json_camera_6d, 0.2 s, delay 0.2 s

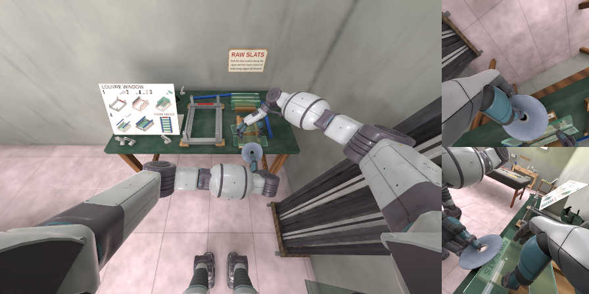R 173 -68 886, -1 73 68, -99 7 -8, 89, tips 24 1 153, 34 111 155, 10 111 153. L 190 68 866, -2 -76 65, -9 -64 -76, 3, tips 26 -41 154, 32 -66 153, 9 -63 153. Base. Head 0 54. Camera 727, 0 -59 -81
{"right": {"position": [0.173, -0.068, 0.886], "rotation": [0.106, 0.675, -0.730, -0.994, 0.068, -0.081], "gripper": 0.089, "thumb": [0.024, 0.001, 0.153], "index": [0.034, 0.111, 0.155], "middle": [0.010, 0.111, 0.153]}, "left": {"position": [0.190, 0.068, 0.866], "rotation": [-0.996, 0.072, 0.061, -0.093, -0.642, -0.761], "gripper": 0.003, "thumb": [0.026, -0.041, 0.154], "index": [0.032, -0.066, 0.153], "middle": [0.009, -0.063, 0.153]}, "base": [0.000, 0.000, 0.000], "head": [0.002, 0.951]}

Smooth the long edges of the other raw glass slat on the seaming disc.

{"right": {"position": [0.177, -0.051, 0.905], "rotation": [0.109, 0.659, -0.745, -0.994, 0.058, -0.094], "gripper": 0.085, "thumb": [0.021, 0.005, 0.153], "index": [0.034, 0.111, 0.155], "middle": [0.009, 0.111, 0.155]}, "left": {"position": [0.087, 0.067, 0.875], "rotation": [-0.996, 0.058, 0.060, -0.084, -0.674, -0.734], "gripper": 0.000, "thumb": [0.025, -0.077, 0.139], "index": [0.030, -0.052, 0.148], "middle": [0.008, -0.057, 0.149]}, "base": [0.000, 0.000, 0.000], "head": [0.002, 0.951]}
